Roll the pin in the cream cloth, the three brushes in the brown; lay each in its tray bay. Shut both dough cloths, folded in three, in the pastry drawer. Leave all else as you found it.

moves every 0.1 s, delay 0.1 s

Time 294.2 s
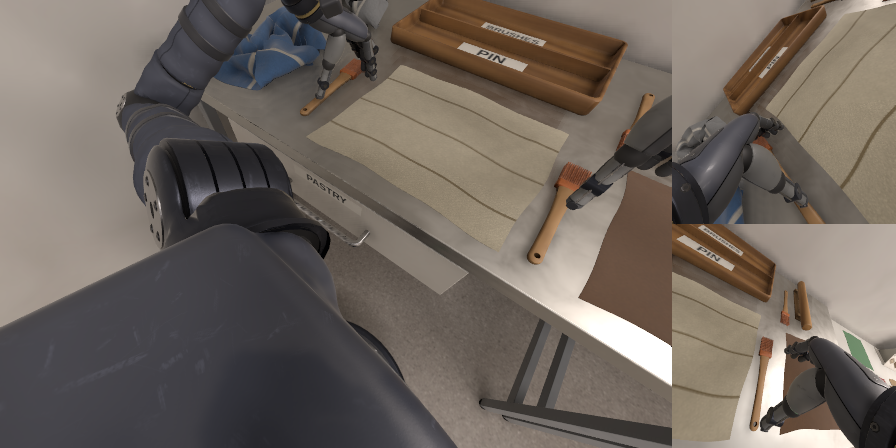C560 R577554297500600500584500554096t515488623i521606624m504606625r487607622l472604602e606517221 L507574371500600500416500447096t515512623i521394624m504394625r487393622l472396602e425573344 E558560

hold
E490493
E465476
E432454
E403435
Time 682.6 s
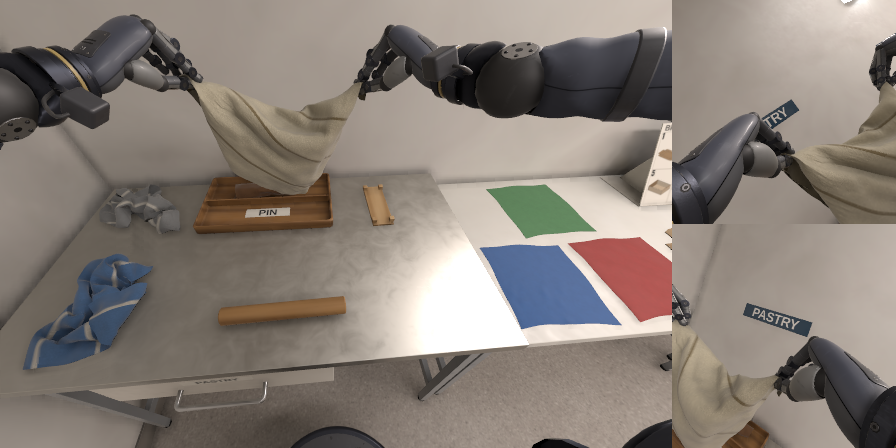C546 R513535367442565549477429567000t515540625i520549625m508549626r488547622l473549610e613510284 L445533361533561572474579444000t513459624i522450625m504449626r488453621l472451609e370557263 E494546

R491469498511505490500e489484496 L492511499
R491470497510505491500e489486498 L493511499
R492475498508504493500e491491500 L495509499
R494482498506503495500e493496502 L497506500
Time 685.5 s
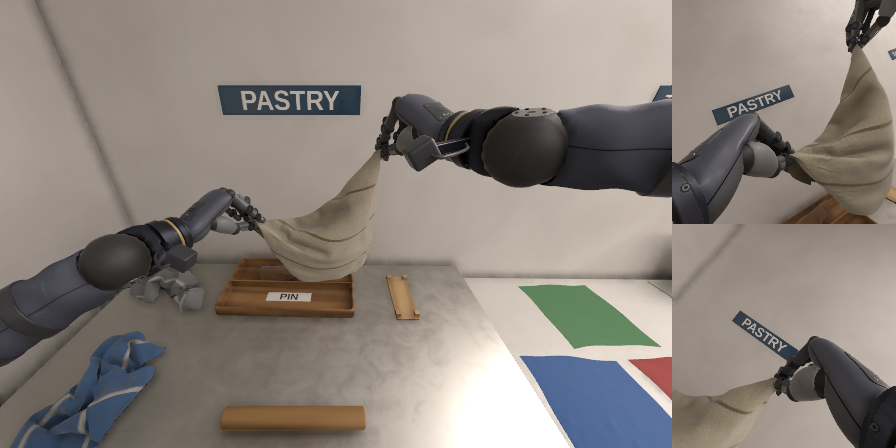C529 R523524363468562571475422557000t515540625i520549625m508548626r488547622l473549610e611507269 L464561364553560561486576437000t513459624i522450626m504449626r488453621l472451609e375576272 E500529

L513520500495500491500
L509514500497500494500
L505507500499500497500
hold
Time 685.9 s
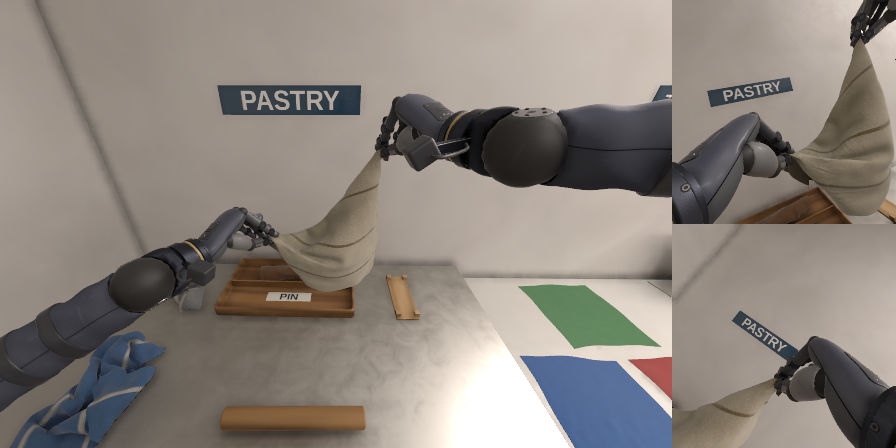C529 R523524363468562571475422557000t515540625i520549625m508548626r488547622l473549610e611507269 L469569363560557557495573432000t513459624i522450626m504449626r488453621l472451609e379586273 E500529

hold
hold
hold
Lt505472487i497515493m501509496r500498501l500498500
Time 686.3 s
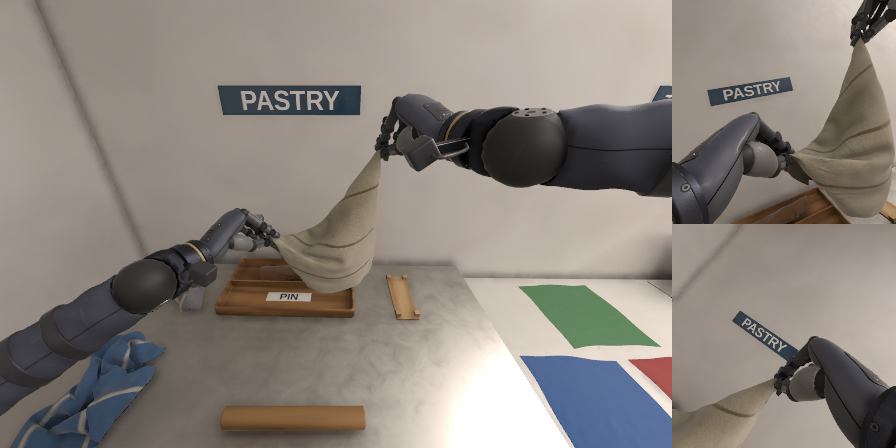C529 R523524363468562571475422557000t515540625i520549625m508548626r488547622l473549610e611507269 L470569364560556557495574432000t513459624i522450626m504449626r488453621l472451609e379587273 E500529

Lt504489495i499501499m500496499r499488502l498490502
Lt502514500i500480502m500483501r499478502l498478502
Lt502525501i500473501m501474500r500468501l500472500
Lt502531501i498477499m501479499r501478499l502481499
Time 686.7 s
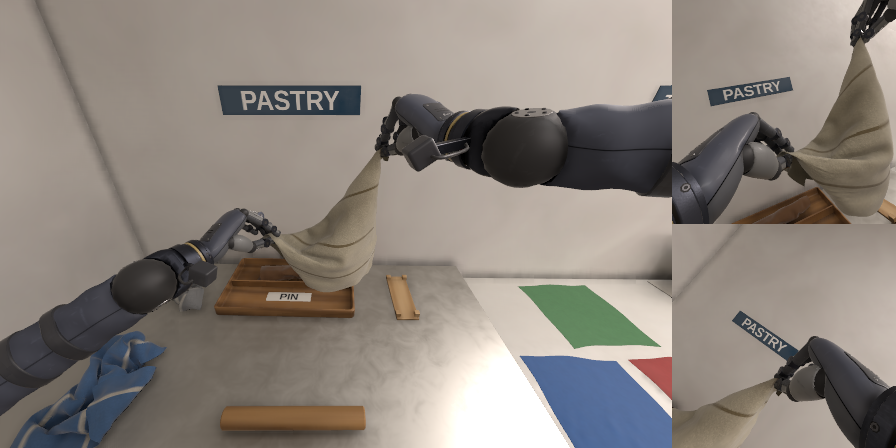C529 R523524363468562571475422557000t515540625i520549625m508548626r488547622l473549610e611507269 L470569364560556557495574432008t515462624i522440627m503439626r487437623l470436612e379587273 E500529

Lt500518500i498486498r501490498l502492499
Lt500507499m500494499r500498498l501494499
Lm500497500
Lr500499500
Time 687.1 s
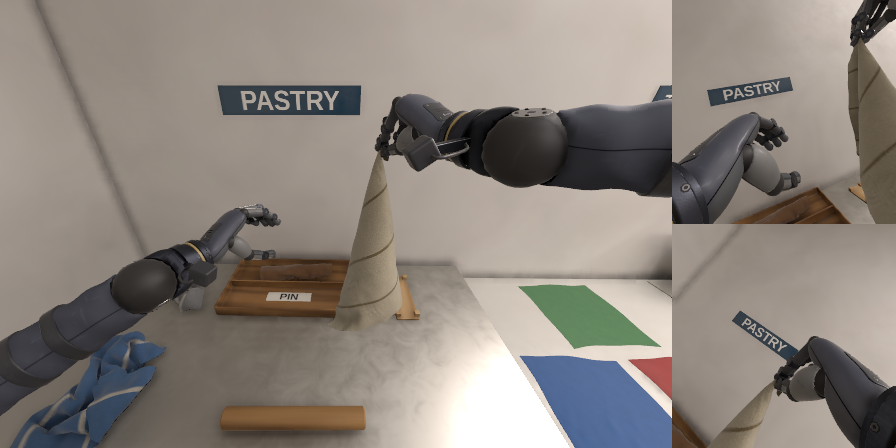C529 R523524363468562571475422557000t515540625i520549625m508548626r488547622l473549610e611507269 L470569364560556557495574432050t515486624i521421625m504422625r487421621l472420610e379587273 E500529

hold
hold
Lt500499500
hold
